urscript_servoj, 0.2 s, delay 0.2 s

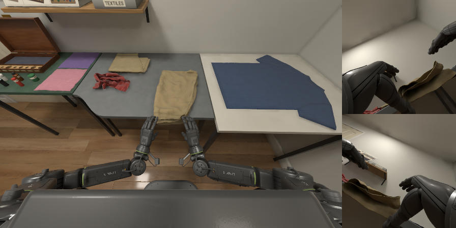R joints 18 42 -82 112 -92 -68 124, 414 -63 24, 88 33 -34, 37 -1 93, 81, tips 12 -11 103, 18 89 104, 4 89 105, -11 90 102, -24 88 86. L joints 16 44 -79 111 -94 -65 127, 416 75 21, 87 -35 -34, -36 1 -93, 81, tips 12 10 103, 18 -89 104, 3 -89 105, -11 -90 102, -23 -87 86. Torso joints 616. Base. Head 0 54. Camera 124 0 536, 58 0 -81, 0 -100 0
servoj([0.3149, 0.7303, -1.4308, 1.9469, -1.6029, -1.1909, 2.1563]) # right
rq_move(0) # right
set_thumb([0.012, -0.011, 0.103]) # right
set_index([0.018, 0.089, 0.104]) # right
set_middle([0.004, 0.089, 0.105]) # right
set_ring([-0.011, 0.090, 0.102]) # right
set_little([-0.024, 0.088, 0.086]) # right
servoj([0.2847, 0.7698, -1.3856, 1.9414, -1.6453, -1.1413, 2.2200]) # left
rq_move(0) # left
set_thumb([0.012, 0.010, 0.103]) # left
set_index([0.018, -0.089, 0.104]) # left
set_middle([0.003, -0.089, 0.105]) # left
set_ring([-0.011, -0.090, 0.102]) # left
set_little([-0.023, -0.087, 0.086]) # left
set_torso([0.616])
set_base([0.000, 0.000, 0.0000])
set_head([0.0015, 0.9497])

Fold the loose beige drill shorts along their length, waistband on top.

servoj([0.3640, 0.6565, -1.3878, 1.8204, -1.5756, -1.1283, 2.2093]) # right
set_index([0.018, 0.090, 0.104]) # right
set_ring([-0.010, 0.090, 0.102]) # right
servoj([0.3449, 0.6961, -1.3579, 1.8176, -1.6175, -1.0868, 2.2696]) # left
set_thumb([0.013, 0.011, 0.103]) # left
set_middle([0.004, -0.089, 0.105]) # left
set_little([-0.023, -0.089, 0.086]) # left
set_base([0.000, 0.000, -0.0001])
